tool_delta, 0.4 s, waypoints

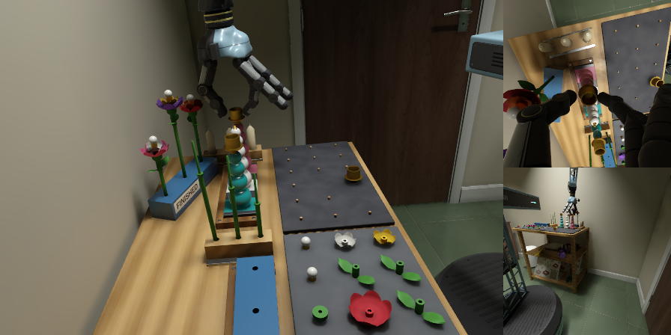R -67 266 832, 5 100 -1, 97 -5 -24, 37, tips 0 -31 176, 30 122 159, 0 29 178, -30 121 161. Base. Camera 1252, -4 46 89, 100 10 0

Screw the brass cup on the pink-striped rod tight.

R498501501499504416501t500500500i500503497m500500500r500502497 B500500500
